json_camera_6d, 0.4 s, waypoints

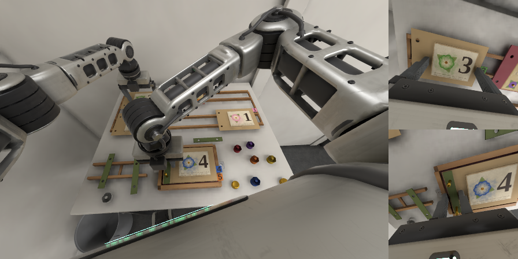R -83 104 394, 0 57 82, 100 -4 3, 26. L -230 -143 584, 0 50 87, 100 -4 3, 110. Base. Head -17 55. Camera 1204, 0 -57 -82
{"right": {"position": [-0.083, 0.104, 0.394], "rotation": [-0.050, -0.819, 0.571, 0.999, -0.041, 0.030], "gripper": 0.026}, "left": {"position": [-0.230, -0.143, 0.584], "rotation": [-0.054, -0.864, 0.501, 0.999, -0.045, 0.031], "gripper": 0.110}, "base": [0.000, 0.000, 0.000], "head": [-0.297, 0.959]}

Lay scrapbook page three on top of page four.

{"right": {"position": [-0.083, 0.104, 0.395], "rotation": [-0.052, -0.819, 0.572, 0.999, -0.042, 0.031], "gripper": 0.026}, "left": {"position": [-0.230, -0.142, 0.586], "rotation": [-0.055, -0.864, 0.501, 0.998, -0.046, 0.031], "gripper": 0.086}, "base": [0.000, 0.000, 0.000], "head": [-0.297, 0.959]}
